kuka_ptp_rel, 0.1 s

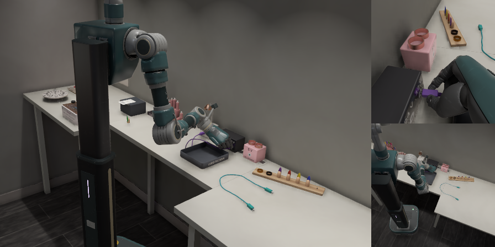R joints -7 16 -5 94 144 82 -41, 427 -378 39, 54 -26 -80, -42 -91 1, 0, tips 11 39 123, 15 60 126, 7 45 62, -10 43 56, -22 42 51. Torso joints 851. Base. Camera -1115 -943 823, 82 43 -38, 48 -88 4

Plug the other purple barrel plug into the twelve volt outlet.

PTP_REL {A1 0.09, A2 -0.01, A3 -0.02, A4 -0.08, A5 -0.01, A6 0.00, A7 -0.01}
